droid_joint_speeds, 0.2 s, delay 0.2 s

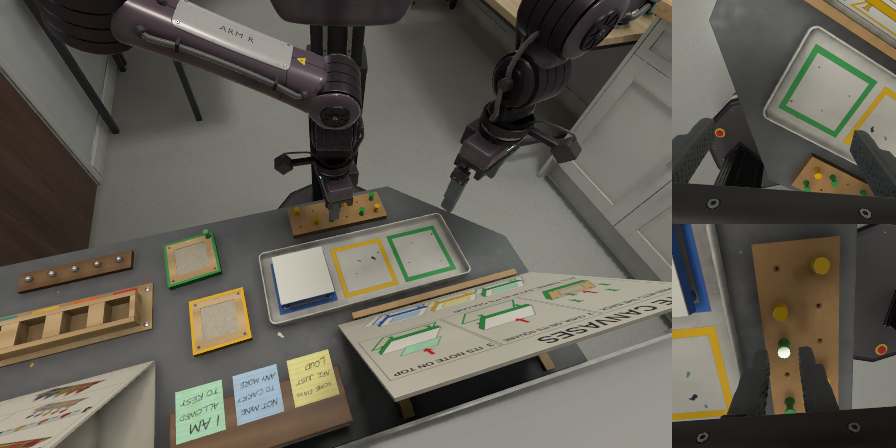R joints 84 13 -114 104 -67 -11 -105, 353 -14 857, 0 0 -100, -97 -25 0, 23. L joints 98 58 -107 122 -79 -2 13, 391 226 971, 0 0 -100, 64 -77 0, 110. Torso joints 792. Base. Camera 772 -25 1415, -56 3 -83, 2 100 2

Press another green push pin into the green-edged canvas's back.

[-0.14, -0.05, -0.10, -0.15, 0.13, -0.10, -0.10, 0.79, 0.00, 0.00, 0.00, 0.00, 0.00, 0.00, 0.00, 0.00, 0.000, 0.000, 0.000, 0.00]
